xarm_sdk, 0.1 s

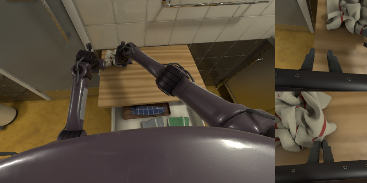R 696 26 141, 41 0 -91, 0 -100 0, 8. L 616 182 210, 44 0 -90, -1 -100 0, 29. Base. Camera 120 -6 784, 47 -5 -88, -11 -99 0
right.set_servo_cartesian([696.1, 26.3, 141.3, -179.8, -24.1, 0.0])
right.set_gripper_position(62)
left.set_servo_cartesian([616.0, 182.5, 209.9, 179.9, -26.0, -0.4])
left.set_gripper_position(221)
base.move(0.0, 0.0, 0.0)

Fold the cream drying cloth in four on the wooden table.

right.set_servo_cartesian([695.1, 25.1, 137.8, -179.9, -24.0, 0.0])
right.set_gripper_position(46)
left.set_servo_cartesian([616.4, 182.6, 209.7, 180.0, -25.9, -0.4])
base.move(0.0, -0.1, 0.0)
